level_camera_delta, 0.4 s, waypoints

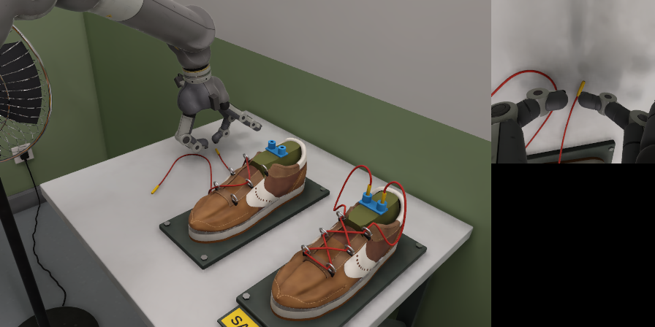R -71 521 903, 13 99 8, 80 -16 58, 13, tips 0 -19 157, 30 121 160, 0 17 160, -30 120 161. Camera 551, 1 54 84, 100 -3 0

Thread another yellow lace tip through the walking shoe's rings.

R478488471497445502500t500499501i500504496m500500500r500504496
